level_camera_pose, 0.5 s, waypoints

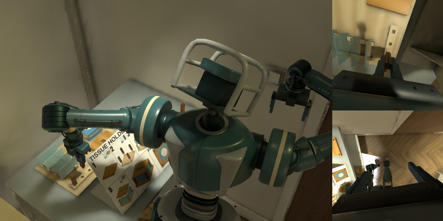R 441 984 1001, 0 100 0, 92 0 -39, 110. L -405 1239 994, -1 100 0, 83 0 -56, 15. Base. Camera 2117, -2 69 72, 100 3 0
R610746500500600500592500461110 L399810498499600500583500444015 B500500500

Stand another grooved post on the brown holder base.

L417801542500600500583500444000
